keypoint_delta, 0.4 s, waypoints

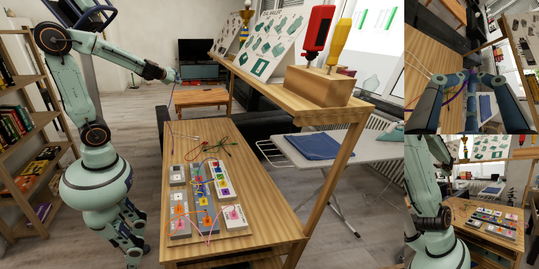R -140 272 1115, 42 37 83, 86 -46 -23, 3, tips 0 -12 145, 2 2 141, -12 7 145. Base. Camera 1580, 0 50 87, 100 0 0

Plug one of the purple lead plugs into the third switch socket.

R497543429495586430490595432t500515491i496498498m517484486 B500500500
